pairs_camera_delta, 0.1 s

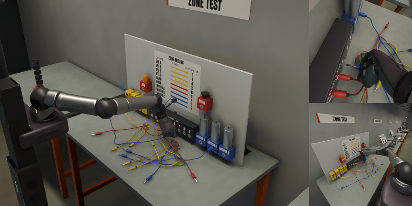R 98 184 1922, 13 63 77, 46 65 -61, 3, tips 14 34 106, 18 58 108, 6 45 62, -10 44 56, -22 42 51. Base. Camera 1077, -2 -89 -45

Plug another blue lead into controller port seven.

position x=+4 y=+0 z=+1 rotation rx=+0.6 ry=-0.2 rz=-0.8 grip=-3 thumb thumb_x=+3 thumb_y=+10 thumb_z=-5 index index_x=+2 index_y=-12 index_z=-7 middle middle_x=+0 middle_y=+0 middle_z=+0 ring ring_x=+0 ring_y=+0 ring_z=+0 little little_x=+1 little_y=+0 little_z=+0 | base forward=+0 left=+0 turn_left=+0.0
